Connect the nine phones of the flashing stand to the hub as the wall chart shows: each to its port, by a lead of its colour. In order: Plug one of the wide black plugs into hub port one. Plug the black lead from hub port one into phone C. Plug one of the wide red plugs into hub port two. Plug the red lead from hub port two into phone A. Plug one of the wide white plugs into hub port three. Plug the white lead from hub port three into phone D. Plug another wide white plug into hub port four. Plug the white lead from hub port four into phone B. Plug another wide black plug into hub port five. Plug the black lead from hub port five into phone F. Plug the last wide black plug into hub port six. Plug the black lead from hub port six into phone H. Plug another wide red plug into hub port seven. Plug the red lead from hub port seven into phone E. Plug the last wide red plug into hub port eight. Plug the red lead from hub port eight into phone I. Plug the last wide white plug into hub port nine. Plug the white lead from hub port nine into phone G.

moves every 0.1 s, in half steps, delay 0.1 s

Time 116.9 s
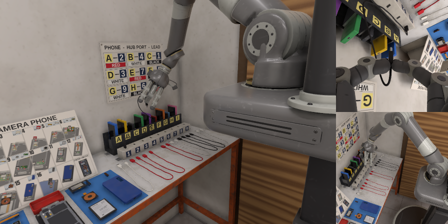C515 R467555507445583490508493401001t500485657i530624657m500509660r470626655e524431441

R445540560508496507500
R450546549508496507500
R451546538506498506500
R454544526504500505500
R454542514
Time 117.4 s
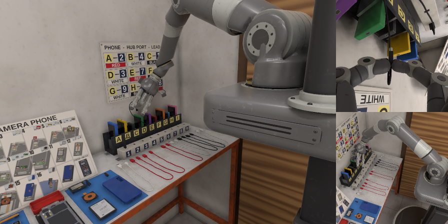C515 R452566521441580491513498401001t500485657i530624657m500509660r470626655e518450451

R460538504503500502500
R467534497
R477528496
R483522497
R491514499
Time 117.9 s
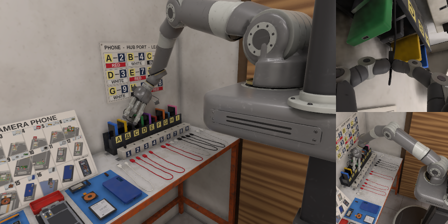C515 R442575521440580492513500401001t500485657i530624657m500509660r470626655e513461453

R496510500
hold
hold
hold
R501506498497490505500
R503512499494482510500
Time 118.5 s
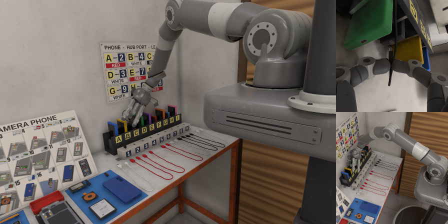C515 R441577521440580492513500401001t500485657i530624657m500509660r470626655e512463453

R505514503496488507500
R501510503
R496506500
R497508501
R499504502
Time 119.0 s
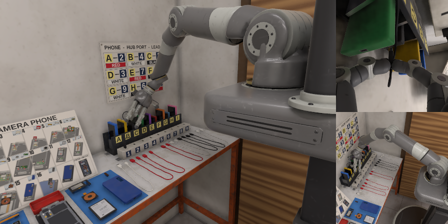C515 R442580521437577486521499402001t500485657i530624657m500509660r470626655e515469457

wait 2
R498504503
R498506503
R500506504i500502498
R501506505
R504506505
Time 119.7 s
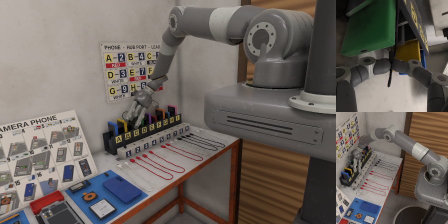C515 R442580521437576486521499402001t500485657i530625657m500510660r470626655e515469457

R506506506
R506506506
R507506504
R507506504
R505502503
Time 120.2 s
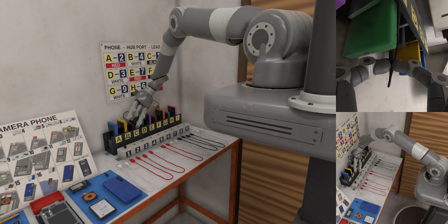C515 R443580522437577485521499402001t500485657i530626655m500510660r470626655e516469457

R502504501500500500500
hold
R497504501
R496506500
hold
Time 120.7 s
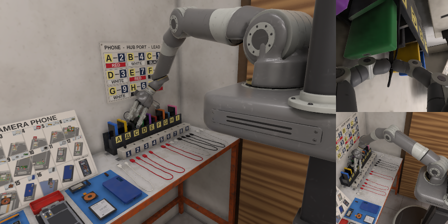C515 R443580522437576485521498402001t500485657i530626655m500510660r470626655e516470458

hold
R497506501
R497508501
R499510502
R499512502
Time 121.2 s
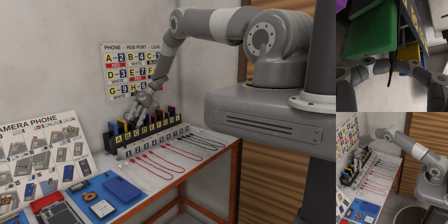C515 R443580522437576485521499402001t500485657i530626655m500510660r470626655e516470458

R497514501
hold
R497512501
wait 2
R496512502
hold
R496512500
R497512498
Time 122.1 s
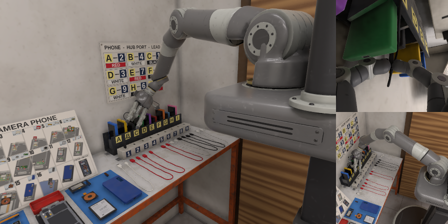C515 R443581522437576485521499402001t500485657i530626655m500510660r470626655e515471458

R499512497
R501512498
R502512501
R502512504
R498512503
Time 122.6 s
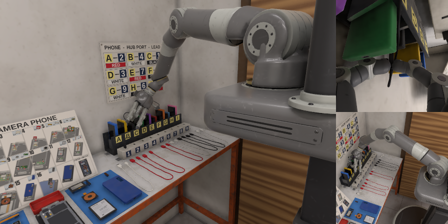C515 R443581522437576485521499402001t500485657i530626655m500510660r470626655e515470458

R495512504
R496512502
R498514499
hold
hold
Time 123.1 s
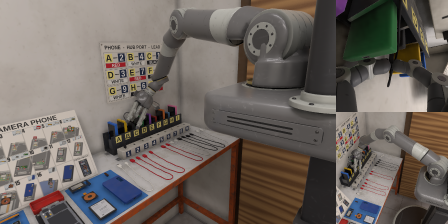C515 R443581522437576486521499402001t500485657i530626655m500510660r470626655e515470458

R496512502
R495512504
R496514500
R495514497
R499514497
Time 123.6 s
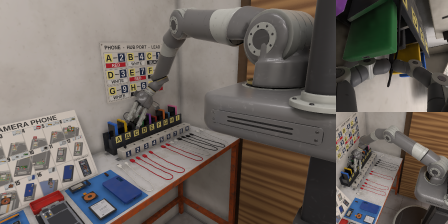C515 R443581522437576486521499402001t500485657i530626655m500510660r470626655e515471458

R504514498
R503514502
R501514505
R498514503
R495514504
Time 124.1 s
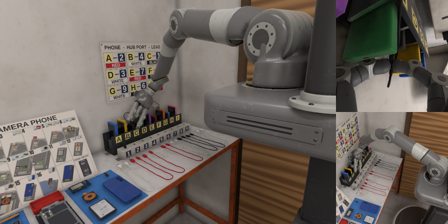C515 R443581522437576485521499402001t500486657i530626655m500510660r470626655e515471458

R496514502
R498514499
hold
hold
R496514502
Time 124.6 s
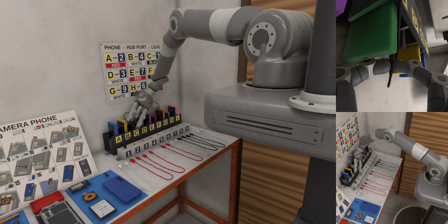C515 R443581522437576486521499402001t500486657i530626655m500510660r470626655e515471458

R495514504
R495514501
R495514497
R500514496
R504512498
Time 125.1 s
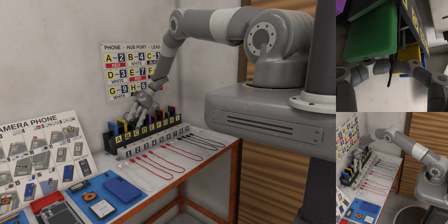C515 R443582522437576486521499402001t500485657i530626655m500510660r470626655e515471458

R504510500
R503510507
R499510506
R495512504
R496512502
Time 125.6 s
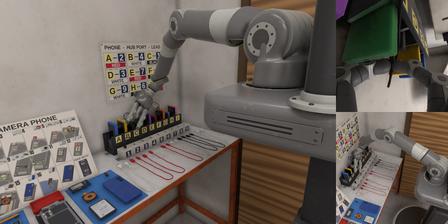C515 R443582522437576485522499402001t500486657i530626655m500510660r470626655e515471458

R498512499
hold
hold
hold
R499516502
R499518502
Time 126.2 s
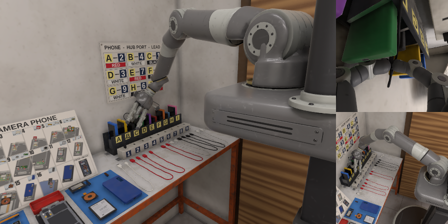C515 R443582522437577486521499402001t500486657i530626655m500510660r470626655e515471458

R500518500
hold
R499518502
hold
hold
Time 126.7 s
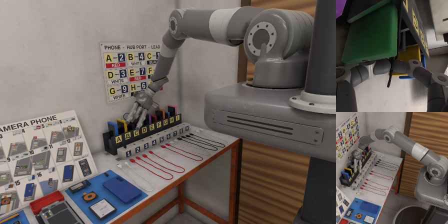C515 R443582522437577486521500402001t500486657i530626655m500510660r470626655e515471457

R500508500t500493501i500498501m500510500r500499502
R500502500t500491501m500511500
R499500502t500491501i500499501m500513500
Rt500491502m500508501
Rt500492502m500501501
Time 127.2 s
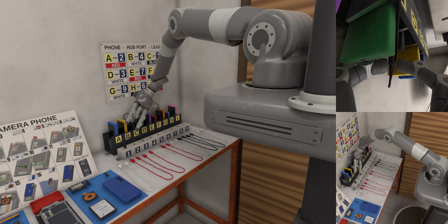C515 R443582521437577486521499402014t500482657i530624657m500519660r470625656e515470457

Rm500497500
hold
Rm500498500
R502500508t500493501m500501500
R505498508
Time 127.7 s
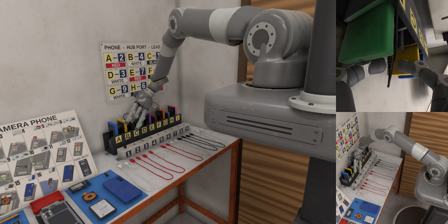C515 R442582521437576486521499402017t500479658i530625657m500519660r470625657e515470457

R510496511t500493501
R518490513e518498509
R529486513
R542482511
R552478510t500498501
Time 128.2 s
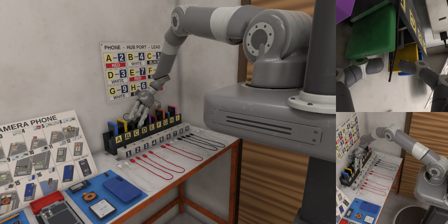C515 R446579522437576486522500402023t500474658i530625657m500520660r470625657e517468458

R551474505t500500501
R541472501t500504500
R531480500t500505499
R517488499
R507494500
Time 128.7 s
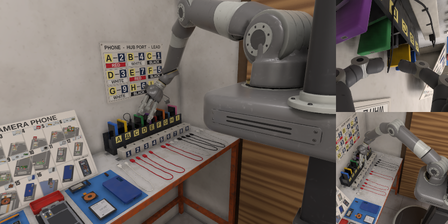C515 R458573523437576486521499402021t500476658i530625657m500520660r470625657e523460458

hold
R502500501
hold
R502500501
hold
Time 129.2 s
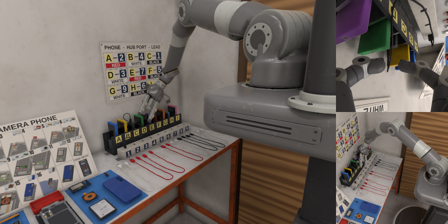C515 R458573523437576485521498402020t500477658i530625657m500520660r470625657e524460458

R498494499500502500500t500497500m500504500
R498486499500504500500
R498474496499510497500t500497500
R494460494499518495500
R489452491500524493500
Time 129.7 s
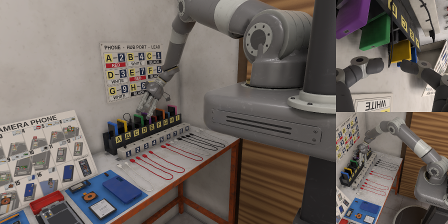C515 R458568523437577489515498401026t500474658i530625657m500524660r470625657e523456457

R486452492499528490500
R486456492499530490500
R487466490500532493500
R489478491500532496500
R487486490500532496500
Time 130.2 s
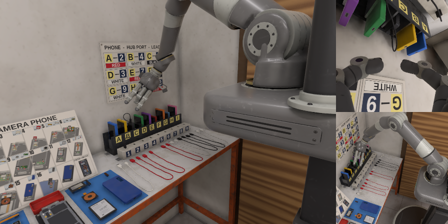C515 R454557521442581506486497401027t500474658i530625657m500524660r470625657e518440445

R486494492500532496500
R486502492500532496500
R487512490502532497500
R486518492503532499500
R486530492503532499500
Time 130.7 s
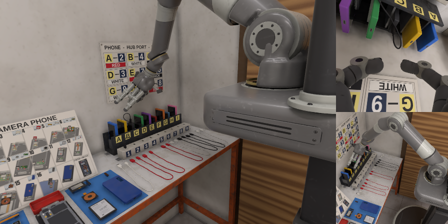C515 R451557519449583524456498410027t500474658i530625657m500524660r470625657e512434435

R486540492503532499500
R489548491504530500500
R491548492503526502500
R494542494502520501500
R494532494502514501500
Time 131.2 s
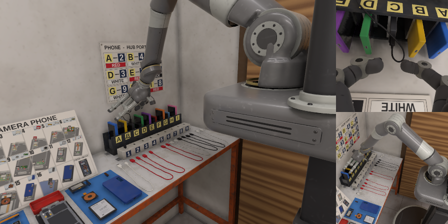C515 R448569517457582538433499426027t500474658i530625657m500524660r470625657e507436434

R495518497e486510496
Re497504501
hold
R500498500500500500500
hold
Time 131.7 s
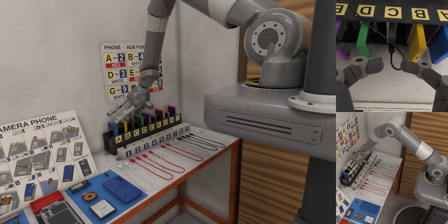C515 R448573517458581541429500429027t500474658i530625657m500524660r470625657e504439433

hold
R506494494498500499500
R512484488498500496500
R522472478496500495500
R530464469494500494500e520458475
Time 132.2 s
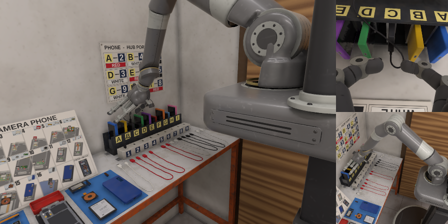C515 R449570515460583540429500429027t500474658i530625657m500524660r470625657e506437433

R540460456491500492500e492456444
R546460446488500488500
R552466440486502485500
R560474438486502485500
R560486438485500486500
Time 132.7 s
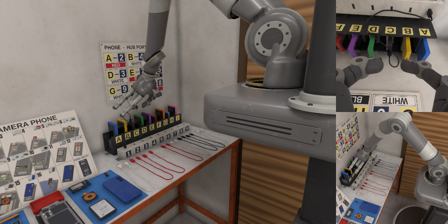C515 R462560501468589532429500429027t500474658i530625657m500524660r470625657e507425420

R560498438483500485500
R559510437484500484500
R556518438486500485500
R557528441486502485500
R555538444485502486500
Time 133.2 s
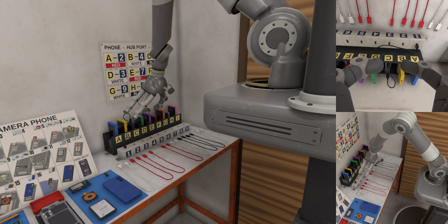C515 R478561484480596520429500429027t500474658i530625657m500524660r470625657e506419409

R551546447487500487500
R546550451488500488500
R538548460490500489500
R530544469493500491500
R522534476494500494500
